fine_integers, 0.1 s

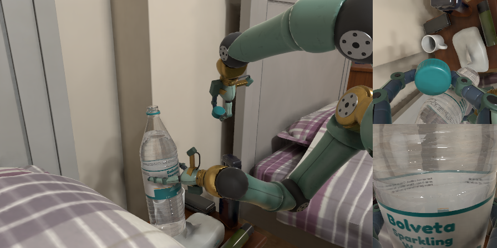R 533 -194 282, 85 -52 -9, -53 -85 0, 78, tips 0 -44 96, 0 45 96. L 399 -232 411, 10 -49 -87, -34 80 -49, 24, tips 0 16 96, 0 -19 96. Camera 504 416 605, -4 -95 -32, -100 4 0
53301,-19414,28173,19994,-5704,18306,7796,0,-4364,9610,0,4523,9644,39879,-23238,41104,-5633,29777,-8044,2430,0,1619,9588,0,-1901,9641

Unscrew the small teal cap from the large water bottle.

55493,-22231,28422,19555,-6306,17894,6296,0,827,8449,0,-1631,7767,39888,-23244,41087,-5708,29772,-8093,982,0,-1109,7999,0,1990,6750
